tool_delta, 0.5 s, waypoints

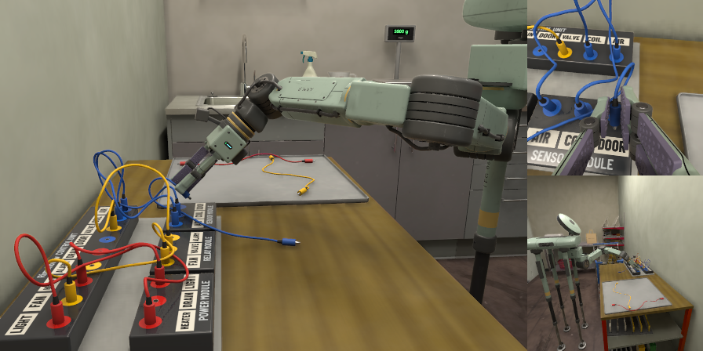R -160 264 893, -71 70 -14, -19 0 98, 13. Base. Camera 357, 0 27 96, 100 0 0

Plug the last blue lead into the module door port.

R520499530500500500499 B500500500
